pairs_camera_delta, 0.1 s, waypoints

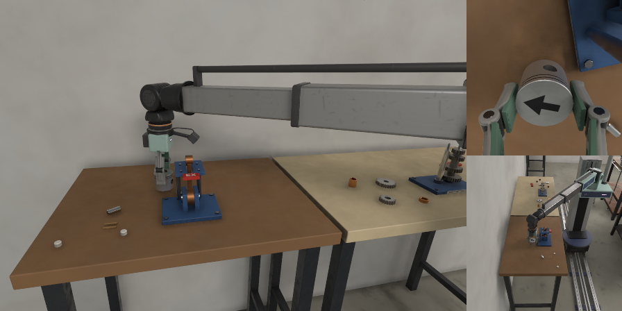R -203 59 807, -3 94 35, 1 35 -94, 53. Camera 399, 3 -94 -35

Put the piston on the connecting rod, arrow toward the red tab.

position x=-4 y=-38 z=-26 rotation rx=-0.4 ry=+12.7 rz=+4.7 grip=-10
